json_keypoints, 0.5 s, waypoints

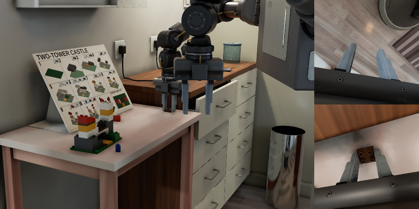R 385 -533 14, 0 0 -100, -85 53 0, 31. L 369 191 197, 0 0 -100, -100 2 0, 41. Base. Camera 500 1151 441, -4 -97 -24, -100 4 1
{"right": {"points": [384.5, -532.9, 134.0, 406.1, -546.1, 14.1, 363.3, -519.2, 14.0]}, "left": {"points": [368.9, 191.4, 316.8, 338.3, 191.9, 196.8, 399.6, 190.7, 196.8]}, "base": [0.0, 0.0, 0.000]}

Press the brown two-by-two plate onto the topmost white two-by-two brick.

{"right": {"points": [425.5, -469.6, 175.0, 434.3, -475.3, 55.0, 417.2, -464.9, 55.0]}}
